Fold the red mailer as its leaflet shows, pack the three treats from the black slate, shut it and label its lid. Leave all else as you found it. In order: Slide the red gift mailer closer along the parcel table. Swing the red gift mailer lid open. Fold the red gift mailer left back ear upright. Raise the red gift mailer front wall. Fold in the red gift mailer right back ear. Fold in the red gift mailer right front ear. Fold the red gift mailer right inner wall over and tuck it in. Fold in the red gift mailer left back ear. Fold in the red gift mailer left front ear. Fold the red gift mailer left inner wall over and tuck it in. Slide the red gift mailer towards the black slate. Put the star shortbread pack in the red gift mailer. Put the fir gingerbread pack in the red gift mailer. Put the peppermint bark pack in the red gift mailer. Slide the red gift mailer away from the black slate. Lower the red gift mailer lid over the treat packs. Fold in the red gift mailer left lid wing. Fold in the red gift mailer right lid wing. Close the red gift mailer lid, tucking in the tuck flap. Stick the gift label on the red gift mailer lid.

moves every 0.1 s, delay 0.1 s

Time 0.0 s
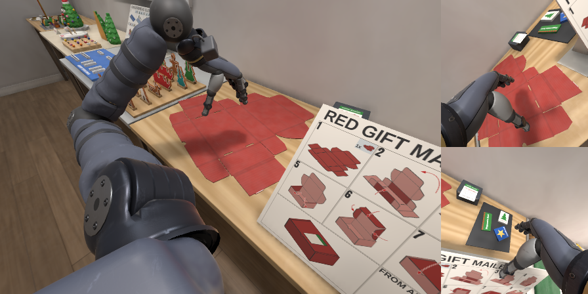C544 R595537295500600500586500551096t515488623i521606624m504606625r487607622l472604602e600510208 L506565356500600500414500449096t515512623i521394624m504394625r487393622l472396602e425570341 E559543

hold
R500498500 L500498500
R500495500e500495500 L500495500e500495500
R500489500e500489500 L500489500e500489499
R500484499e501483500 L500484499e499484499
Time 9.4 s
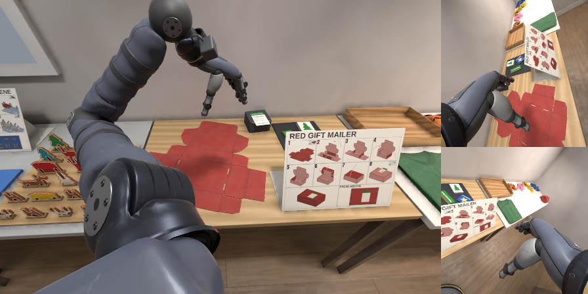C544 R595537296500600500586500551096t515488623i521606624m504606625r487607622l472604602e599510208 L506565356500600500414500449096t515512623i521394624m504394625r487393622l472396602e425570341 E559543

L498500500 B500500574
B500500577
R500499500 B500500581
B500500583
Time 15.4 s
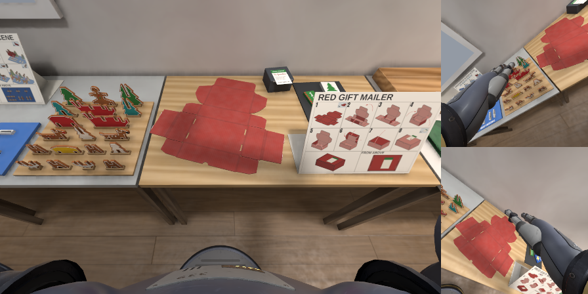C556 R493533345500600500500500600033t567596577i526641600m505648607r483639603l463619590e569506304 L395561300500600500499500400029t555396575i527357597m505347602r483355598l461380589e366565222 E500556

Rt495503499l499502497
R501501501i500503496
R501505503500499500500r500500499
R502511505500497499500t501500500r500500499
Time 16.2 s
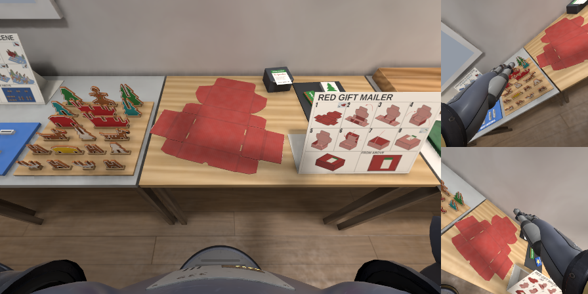C556 R494540348502600501494499600029t557604574i526641600m504653602r483640604l461620589e571512307 L395561300500600500499500400029t555396575i527357597m505347602r483355598l461380589e366565222 E500555

R506540514502491497500e512537513
R507545513502489497500t499500500e513543512
R507549511502488497500e515547510
R508552510503488497500e516549507
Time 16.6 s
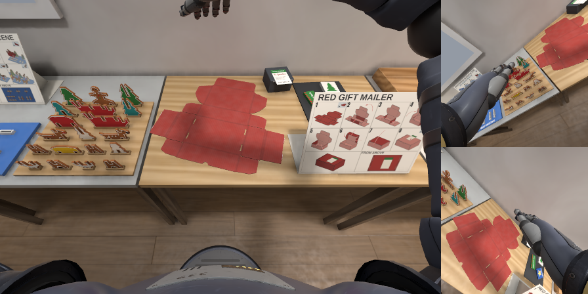C556 R496557355506600503481498598028t556604574i526641600m504653602r483642601l461620589e576528313 L395561300500600500499500400029t555396575i527357597m505347602r483355598l461380589e366565222 E500556

R509554507504489498500r500499500e515554504
R511556504504490498500r499503496e517556500 Le500500500
R512557501504492498500e516556495
R513557500504495500500e517555490
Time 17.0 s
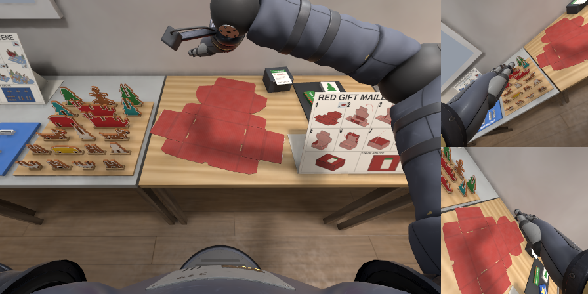C556 R500580358509599510464494593028t556604574i526641600m504653602r483640603l461620589e583550314 L395561300500600500499500400029t555396575i527357597m505347602r483355598l461380589e366565222 E500555

R515558498503499501500e518555485
R518558496503502502500r500503496e516552481
R520556493503506503500e517549477
R522555491502508504500e517544474
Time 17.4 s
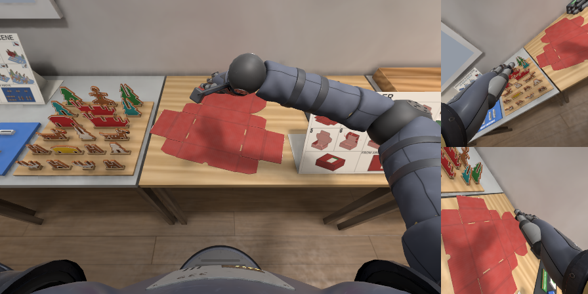C556 R507605358508599515462489592028t556604574i526641600m504653602r482642601l461620588e590574308 L395561300500600500499500400029t555396575i527357597m505347602r483355598l461380589e366565222 E500556

R522552488502509504500e517541471
R521548486502509503500e514536471
R520544484501509502500e512531472
R518538483501508502500e511526473
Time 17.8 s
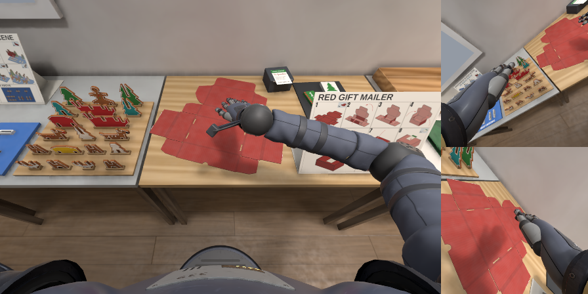C556 R516627353504598517474484595028t556604574i526641600m504653602r483642601l461621588e597591296 L395561300500600500499500400029t555396575i527357597m505347602r483355598l461380589e366565222 E500556

R516533483501506502500e511521474
R513527484501505502500e509516477
R511521486501504501500e507513481
R509516489501503501500
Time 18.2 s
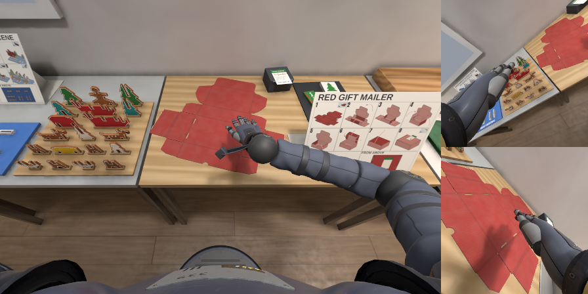C556 R523642346503598518484482597028t556604574i526641600m504653602r483642601l461621588e602601285 L395561300500600500499500400029t555396575i527357597m505347602r483355598l461380589e366565222 E500556

R506511492
R503506495500501500500
hold
hold
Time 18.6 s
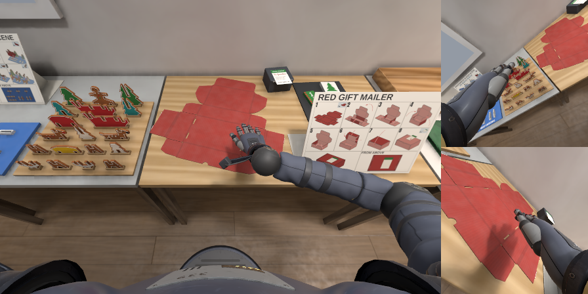C556 R525647342502598519488481597028t556604574i526641600m504653602r483642601l461621588e604603281 L395561300500600500499500400029t555396575i527357597m505347602r483355598l461380589e366565222 E500556

hold
Rl499502497
R500500500
L500500500
L499501501
L499503502500501499500
L498504503500502498500
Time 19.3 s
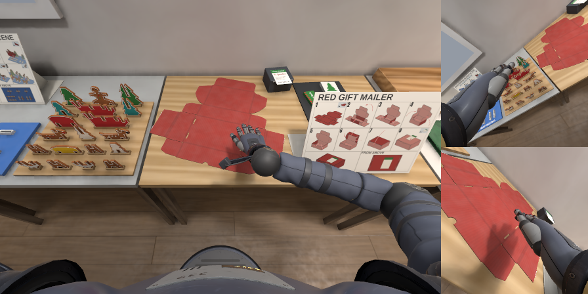C556 R525647342503598519488481597029t556604574i526641600m504653602r483642601l460621588e604604281 L394561300500600500499500400029t555396575i527357597m505347602r483355598l461380589e366565222 E500556

L497505504500502497500e501507502
L497507506499502496500e501509505
L497509507499503496500e501509503
L496510508500504496500e502509502
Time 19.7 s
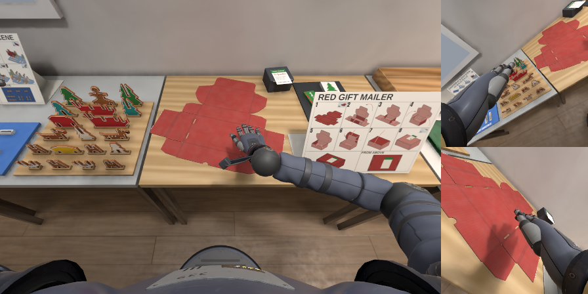C556 R525647342503598519488481597029t556604574i526641600m504653602r483642601l460621588e604604281 L393564302505600499496499400029t555396575i527357597m505347602r483355598l461380589e366568223 E500556

L496512509500504495500e502511503
L496514511500504494500e502512503
L497517513500505494500e503514505
L497518515501506494500e504515507
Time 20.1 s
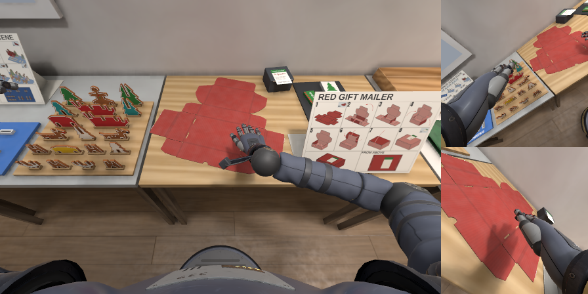C556 R525647342503598519488481597029t556604574i526641600m504653602r483642601l460621588e604603281 L392569306513599498489500401029t555396575i527357597m505347602r483355598l461380589e367572224 E500556

L499520516501506493500e504515508
L501523517501506493500e504515508
L502524519501507493500e505517513
L504525521501508493500e505517514
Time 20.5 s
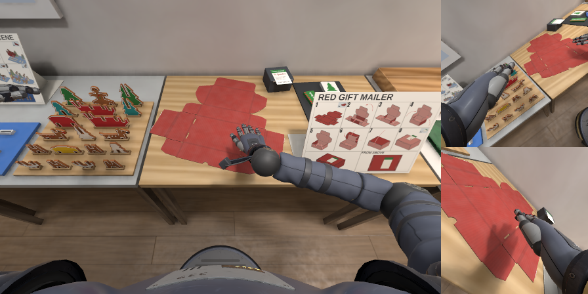C556 R525647342503598519488481597029t556604574i526641600m504653602r483642601l460621588e604604281 L392579314522597497480502402029t555396575i527357597m505347602r483355598l461380589e369578227 E500556

L507527523502508494500e506517515
L510529524502508494500e507517517
L514530525502509494500e507517519
L517531526502510495500e507515521
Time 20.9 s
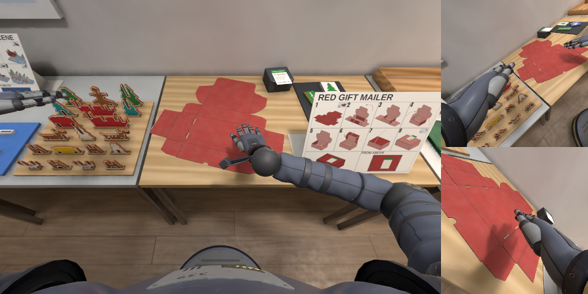C556 R525647342503598519488481597029t556604574i526641600m504653602r483642601l460621588e604604281 L396591323531595495468506405029t555396575i527357597m505347602r483355598l461380589e371585234 E500555

L519531528503510496500e508514522
L522530528503510496500e509513524
L526530527503510497500e510512525
L528530527503511498500e510510526
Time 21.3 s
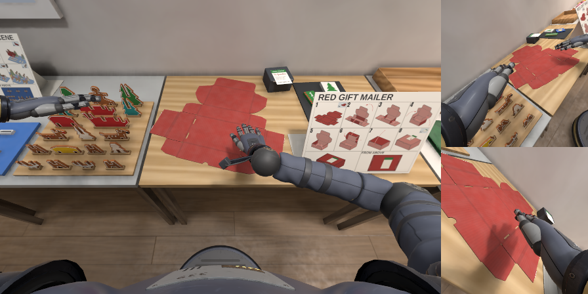C556 R525647342503598519488481597029t556604574i526642600m504653602r483642601l460621588e604603281 L405604335536593493454511412029t555396575i527357597m505347602r483355598l461380589e374591244 E500556

L529529527503511500500e509507527
Rr500499500 L530528525503511501500e509505527
Rr500503496 L531527524504511502500e509502526
L531525523504511502500e510500526
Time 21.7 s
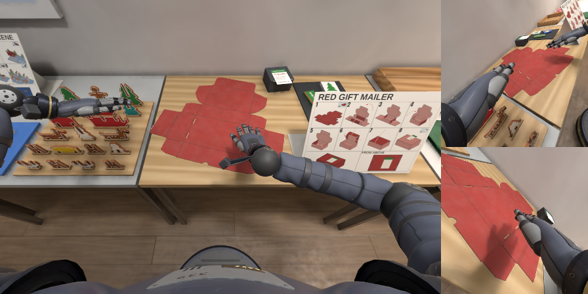C556 R525647342503598519488481597029t556604574i526642600m504653602r483640603l460621588e604604280 L418616346535593490440514421029t555396575i527357597m505347602r483355598l461380589e378594256 E500556

L529524521504511503500e510498526
L527523519504511505500e509497526
L524521518505510506500e509496525
L522519517505510506500e509494524
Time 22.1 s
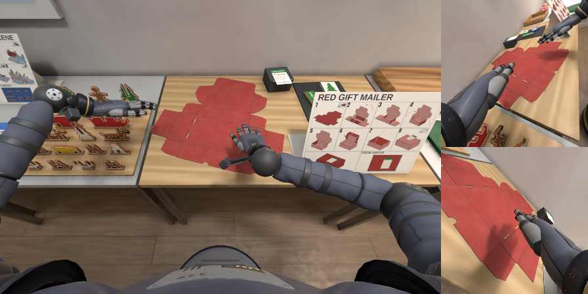C556 R525647342503598519488481597029t556604574i526642599m504653602r483642601l460621588e604603280 L430626355527596490427514434029t555396575i527357597m505347602r483355598l461380589e383593268 E500556

L519517516505510507500e508491523
L516515515504509507500e508490521
L512514514504508507500e507490519
L509512512504508508500e506490517
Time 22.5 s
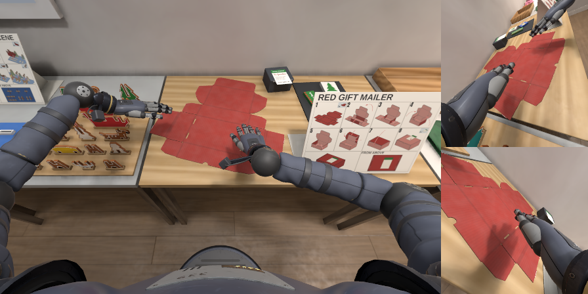C556 R525647342503598519488481597029t556604574i526642599m504653602r483642601l460621587e604604280 L437634362516598493417510446029t555396575i527357597m505347602r483355598l461380589e387590278 E500556

Rl500502497 L506511511505507508500e505490515
L504508511504506507500e506490514
L503507510504506506500e506491513
L502506509503505506500e505492511
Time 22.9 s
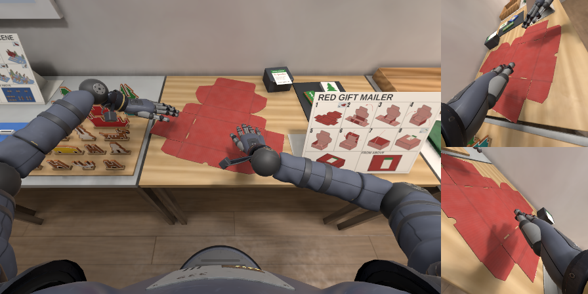C556 R525647342503598519488481597029t556604574i526642599m504653602r483642601l461621587e604604281 L439639368505600498411503455029t555396575i527357597m505347602r483355598l461380589e390586285 E500556

L500505507503504506500e503492509
L499503506503504505500e502493506
L499502505502503503500e502495505
L500502503501502502500e502497504
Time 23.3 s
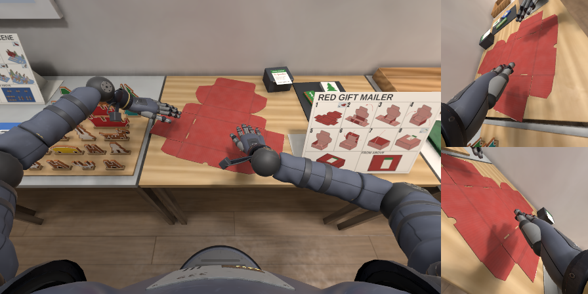C556 R525647342503598519488481597029t556604574i526642599m504653602r483642601l461621588e604604280 L438640371497600502408498461029t555396575i527357597m505347602r483355598l461380589e391582289 E500555

L499501502501501502500
hold
Rr500499500
Rr499503496
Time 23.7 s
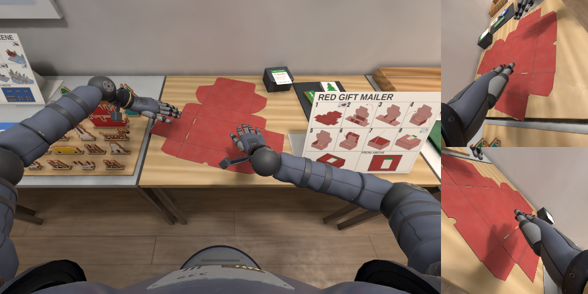C556 R525647342503598519488481597029t556604574i526642599m504653602r483642601l461621588e604603281 L438641372495600503408496462029t555396575i527357597m505347602r483355598l461380589e392581290 E500556

hold
R500501500 L501501500
R500518500 L501518500
R500540499r500503496 L501539499
R500550499 L500549499
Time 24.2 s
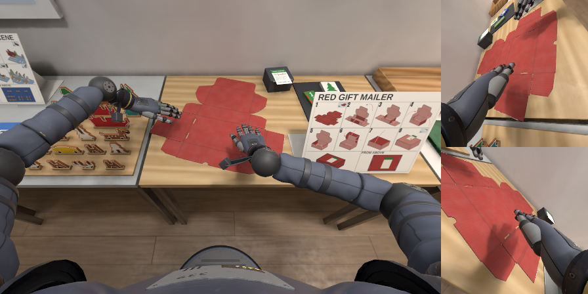C556 R525649342503598519488481597029t556604574i526642599m504653602r482642601l461621587e603604280 L438643372495600503408497462029t555396575i527357597m505347602r483355598l461380589e393583291 E500555

R500547500501500500500e492513490 L500546500
R500538500e493509494 L500538500500500500500
R500528499 L500528500
R501516499 L500516499
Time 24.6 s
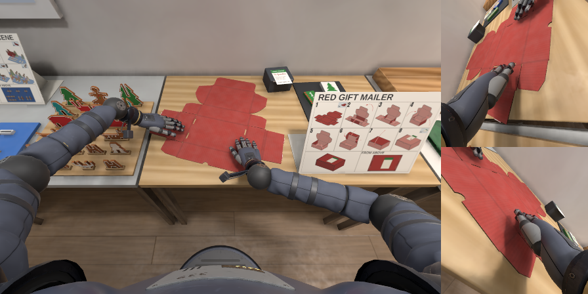C556 R525669342503598520488481597029t556604574i526642599m504653602r483642601l461621587e600610276 L438663371495600503408496462029t555396575i527357597m505347602r483355598l461380589e399591291 E500555

Ri501500499r500502497 L501508498
R503507492497498500500i501496504r500501498 L502506488499499501500m500501502
R506506483497496500500i501499500r500501498 L503505472498497502500i501501501m501503505e475497479
R508505475497495499500i501496504r500501498 L503504460498496502500m503503504e469494473
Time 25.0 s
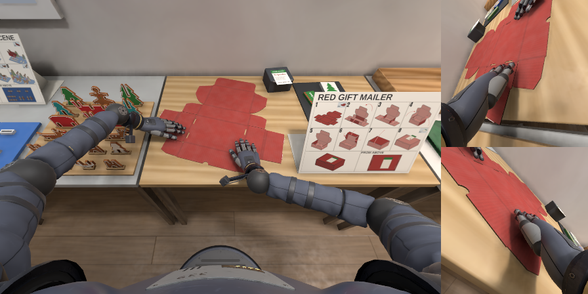C556 R526672342502597523487478597031t556604574i526644596m504656599r482645598l461622587e600611274 L439666370497600504408499461032t555396575i526356596m502343597r482355597l461380589e399593289 E500556

R509505471496495499500i502499500m500497504r500501498 L503503456498496502500m504506508
R509505472496494499500i501495504r500501497 L503503456498496502500m504506508
R509505474497494499500i502498500m500496505r500501497 L503504458498496502500i501502502m504507508
R509505475497495500500i501495503m500495506l499503497 L503504458498496502500m505507508
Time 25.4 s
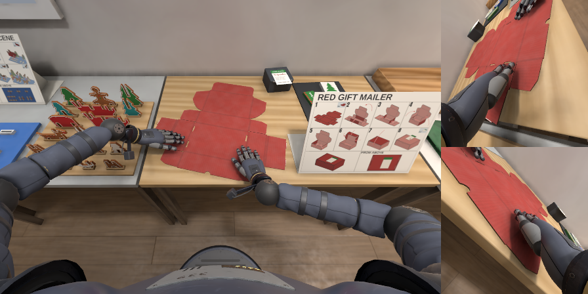C556 R529672332501597523480478595031t556604574i526644596m504656599r482645598l461622587e607610269 L440666354497600504411499454031t555396575i527356596m502344599r482355597l461380589e386591278 E500556

R508505475496495500500i502497501r500499499 L503504457498496502500m505507507
R508504474496495499500i501500498r500500499 L504504456498496502500i501501502m505507507
R509504474497495499500i501498501m501494508r500499501l500499500e514491492 L504504457497496502500m505507507
R509504475497495499500i501498503m501493508r500498503 L504504458497496502500m505506506
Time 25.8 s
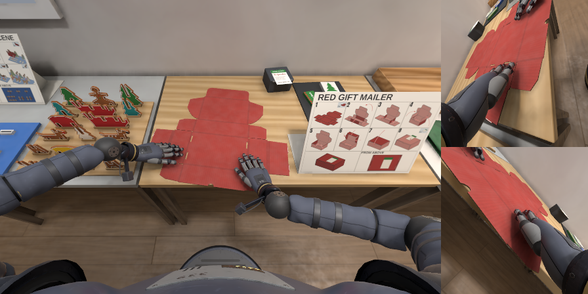C556 R531672322499597522472478594032t556604574i527645593m504657598r482645595l460624584e613607263 L442666337497600504415500447031t555396575i527356597m503344599r483355597l461380589e378587266 E500556

R508503476497495499500m501493508l500499501 L504504458497496503500i501500500
R507503475497495499500i500497504m501493508r500498504 L504504457498495503500m504506507
R508504475497494499500i500497504m501492509r500499502 L504504457498495502500m504507508
R508504475497494499500i500497504m501491510 L505503458497496502500i500501501m504508509
